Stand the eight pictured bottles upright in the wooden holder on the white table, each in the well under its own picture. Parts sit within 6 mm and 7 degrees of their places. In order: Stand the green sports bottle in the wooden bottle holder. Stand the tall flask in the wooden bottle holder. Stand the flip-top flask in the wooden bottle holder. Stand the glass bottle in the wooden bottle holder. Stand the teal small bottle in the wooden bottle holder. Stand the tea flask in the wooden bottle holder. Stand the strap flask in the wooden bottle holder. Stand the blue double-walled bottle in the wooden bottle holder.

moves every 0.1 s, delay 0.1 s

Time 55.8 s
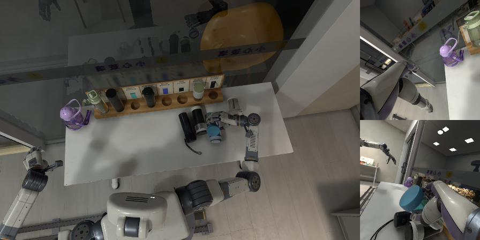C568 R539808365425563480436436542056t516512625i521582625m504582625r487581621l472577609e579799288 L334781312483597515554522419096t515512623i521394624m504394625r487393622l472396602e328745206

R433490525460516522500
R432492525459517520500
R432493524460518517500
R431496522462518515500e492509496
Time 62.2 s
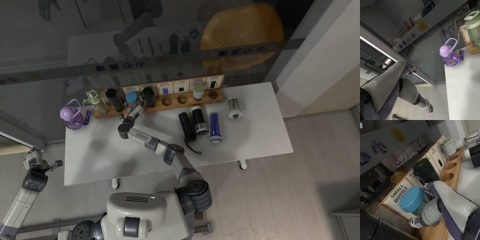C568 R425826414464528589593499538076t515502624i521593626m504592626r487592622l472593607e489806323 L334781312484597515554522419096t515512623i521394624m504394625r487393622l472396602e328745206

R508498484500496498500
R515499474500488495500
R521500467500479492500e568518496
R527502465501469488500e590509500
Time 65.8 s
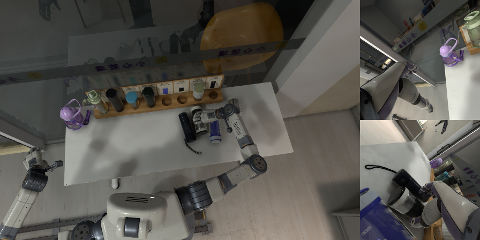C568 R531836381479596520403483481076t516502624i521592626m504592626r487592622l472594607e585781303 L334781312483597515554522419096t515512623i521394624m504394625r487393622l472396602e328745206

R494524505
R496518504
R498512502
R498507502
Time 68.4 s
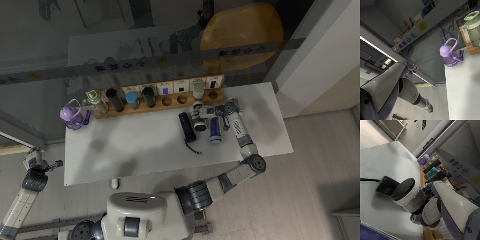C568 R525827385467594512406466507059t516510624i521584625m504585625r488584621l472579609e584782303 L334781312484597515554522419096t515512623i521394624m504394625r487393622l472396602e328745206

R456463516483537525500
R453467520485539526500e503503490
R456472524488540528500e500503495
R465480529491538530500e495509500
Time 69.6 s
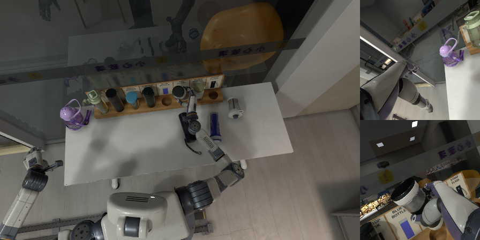C568 R499808415438521575566462565059t515510624i521584625m503585625r487584621l472579609e565809297 L334781312483597515554522419096t515512623i521394624m504394625r487393622l472396602e328745206

R503509497499535526500
R502509499500530521500
R500509503501524516500
R499508508501515511500
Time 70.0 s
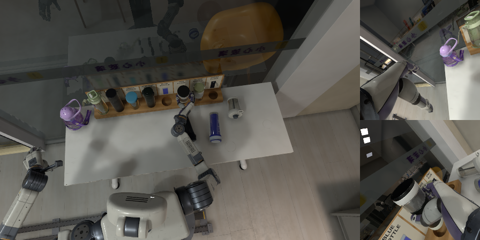C568 R503811415472506596595492529059t515510624i521584625m503585625r487584621l472579609e536825293 L334781312483597515554522419096t515512623i521394624m504394625r487393622l472396602e328745206

R498508511501509506500
R499504508
hold
hold
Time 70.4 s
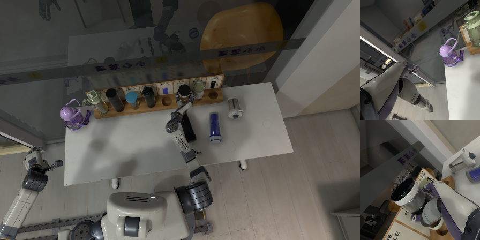C568 R503814419483503598599499517059t514510624i521584625m503585625r487584621l472579609e525826297 L334781313483597515554522419096t515512623i521394624m504394625r487393622l472396602e328745206

hold
hold
R498507501499500499500
R497515502
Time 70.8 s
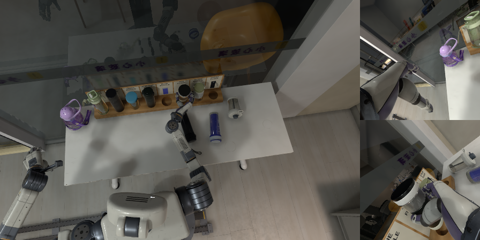C568 R503814418483504598598499517059t514510624i521584625m503585625r487584621l472579609e525826297 L334781312484597515554522419096t515512623i521394624m504394625r487393622l472396602e328745206

R498517500
R499513498
R500510495
R501507494499500500500
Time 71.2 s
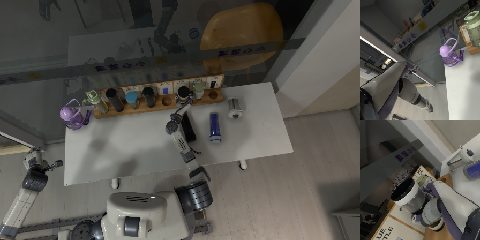C568 R502820418483504598598498517059t514510624i521584625m503585625r487584621l472579609e524826296 L334781312483597515554522419096t515512623i521394624m504394625r487393622l472396602e328745206

R501507498497500499500
R499506504494500499500
R498506511490500498500
R498506514486500498500
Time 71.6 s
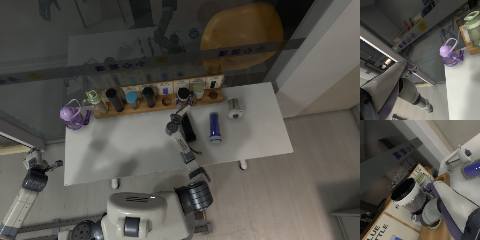C568 R502824419483510598598498518059t514510624i521584625m503585625r487584621l472579609e524826295 L334781312483597515554522419096t515512623i521394624m504394625r487393622l472396602e328745206

R498506514486500498500e494494515
R498505511488500498500e496494514
R499505507492500499500e500495511
R500505504495500499500e503497507
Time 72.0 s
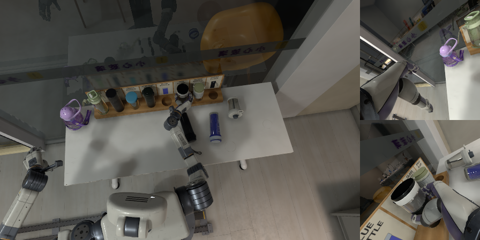C568 R501827424483528595598499518059t514510624i521584625m503585625r487584621l472579609e521824301 L334781312483597515554522419096t515512623i521394624m504394625r487393622l472396602e328745206

R500503502e504498504
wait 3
R500502500t500519498i500490499m500494499r500498500
Rt499500500i499500500m500499500r499500500
Rt500498500i500502500m500502500r500502500l500502500
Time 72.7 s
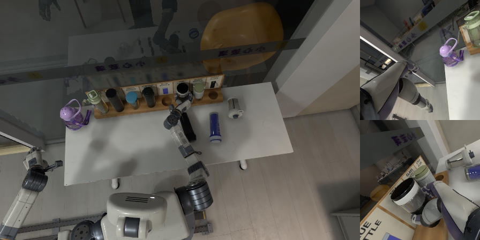C568 R501828424484530594598498518060t515510624i521585625m504586625r487585621l472579609e522823303 L334781312484597515554522419096t515512623i521394624m504394625r487393622l472396602e328745206

Rt500496500i500504500m500504500r500504500l500505500
Rt500489499i500510500m500510500r500511500l500513499
R500500500t500488499i500510500m500510500r500509500
Rt500493500i500504500m500504500r500505500
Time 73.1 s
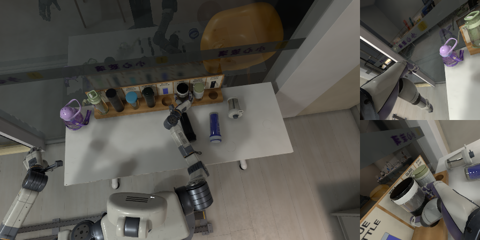C568 R501829424484531594598499518075t515502624i521592626m504593626r487592622l472589609e522824303 L334781312484597515554522419096t515512623i521394624m504394625r487393622l472396602e328745206

Rt500500501i500499500m500499500l500504499
hold
hold
R502497491500499499500t500501500
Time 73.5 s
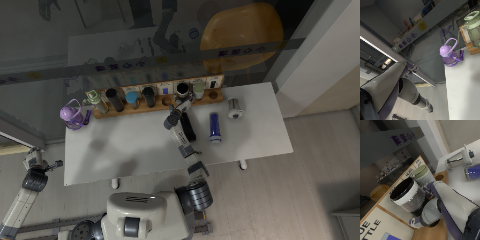C568 R501828424484531594598499518079t515499625i521594625m504594626r487595622l472593608e522824303 L334781312483597515554522419096t515512623i521394624m504394625r487393622l472396602e328745206

R504494481501496497500
R507491469502489491500
R508489462503481484500
R509490461504473477500
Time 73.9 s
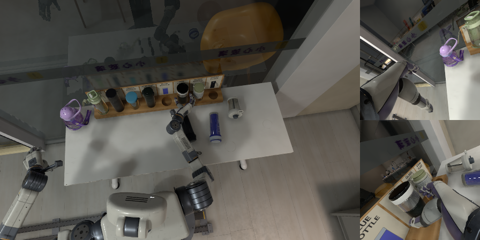C568 R503826416477531592596490527079t515500625i521594626m504594626r487595622l472593608e528825297 L334781312484597515554522419096t515512623i521394624m504394625r487393622l472396602e328745206

R507491466505467472500
R505492472505463469500
R503492477505462469500
R501492481505462468500
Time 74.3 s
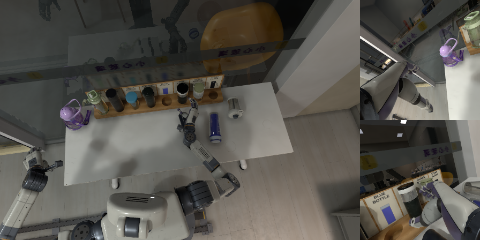C568 R504822402452540578564455563079t515500625i521594626m504594626r487595622l472593608e560817285 L334781312484597515554522419096t515512623i521394624m504394625r487393622l472396602e328745206

R500491484505463468500
R499489487505463469500
R497488489506463469500
R496489487507463468500r500499500
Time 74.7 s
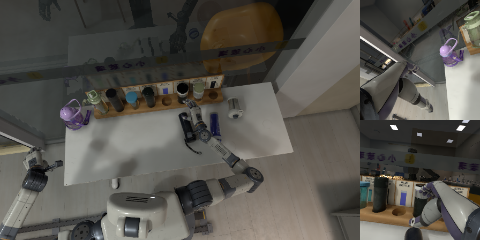C568 R503819394439560552501435576079t515500625i521594626m504594626r487595622l472593608e583793289 L334781312484597515554522419096t515512623i521394624m504394625r487393622l472396602e328745206

R497493484508465468500e502496502
R499496480510465468500e501496505
R501498476512464469500e503489510
R504503474512463469500e505482514
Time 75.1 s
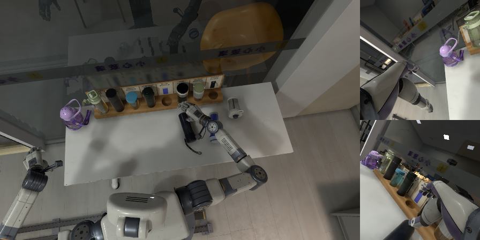C568 R502818386450580533439441552079t515500625i521594626m504594626r487594622l473593608e586788291 L334781312484597515554522419096t515512623i521394624m504394625r487393622l472396602e328745206

R507507473510463470500e506476518
R510511474508464470500
R513514476506466471500
R513516480504471475500
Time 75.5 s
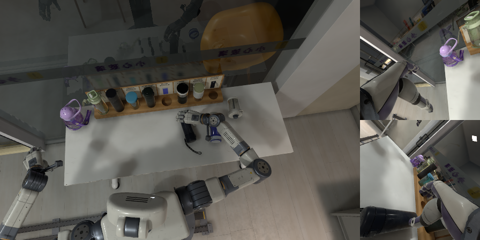C568 R506822374473593525404471504079t515500625i521594626m504594626r487594622l473593608e588779297 L334781312483597515554522419096t515512623i521394624m504394625r487393622l472396602e328745206

R511517485503476479500
R507517491502482485500
R504516496501489491500
R502511499500495495500
